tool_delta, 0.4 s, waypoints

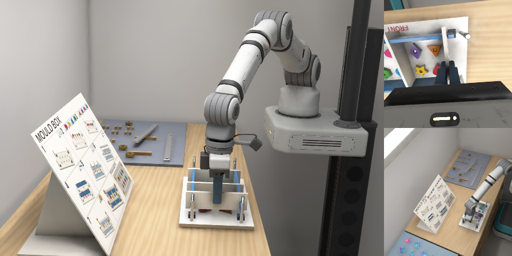R 79 476 1094, 0 100 0, -1 0 -100, 5. Base. Camera 537, 1 27 96, 100 -4 0

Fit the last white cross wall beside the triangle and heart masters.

R500500515500500500495 B500500500
